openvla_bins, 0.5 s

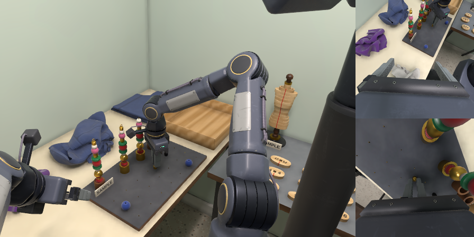R -79 158 1027, -3 86 51, -44 -47 77, 10. L -258 162 620, 7 33 94, 99 9 -11, 110. Camera 1489, 3 -86 -51

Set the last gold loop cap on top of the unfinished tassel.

132 64 106 128 128 128 0 128 128 128 128 128 128 255
